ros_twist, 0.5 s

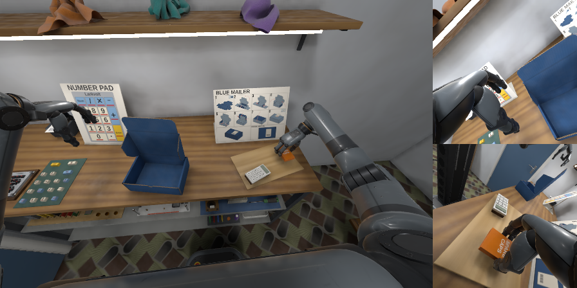R 549 -409 919, 1 0 -100, -17 99 0, 49, tips 16 11 124, 26 77 125, 6 77 125, -13 41 59. L 499 382 1199, 7 1 -100, -100 6 -7, 78, tips 16 0 124, 28 -94 125, 6 -94 125, -13 -40 67. Base. Head -6 49. Camera 128 -8 1518, 65 -7 -76, -10 -100 0

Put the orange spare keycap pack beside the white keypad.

right_twist: {linear: {x: -0.084, y: 0.156, z: 0.018}, angular: {x: 0.00, y: -0.01, z: -1.04}}
right_gripper: {position: 0.034}
right_thumb: {thumb_x: 0.000, thumb_y: 0.000, thumb_z: 0.000}
right_index: {index_x: 0.000, index_y: 0.000, index_z: 0.000}
right_middle: {middle_x: 0.000, middle_y: 0.000, middle_z: 0.000}
right_ring: {ring_x: 0.000, ring_y: 0.000, ring_z: 0.000}
left_twist: {linear: {x: 0.000, y: 0.000, z: 0.000}, angular: {x: 0.00, y: 0.00, z: 0.00}}
left_gripper: {position: 0.078}
left_thumb: {thumb_x: 0.000, thumb_y: 0.000, thumb_z: 0.000}
left_index: {index_x: 0.000, index_y: 0.000, index_z: 0.000}
left_middle: {middle_x: 0.000, middle_y: 0.000, middle_z: 0.000}
left_ring: {ring_x: 0.000, ring_y: 0.000, ring_z: 0.000}
cmd_vel: {linear: {x: 0.000, y: 0.000}, angular: {z: 0.000}}
head: {pan: 0.00, tilt: 0.00}
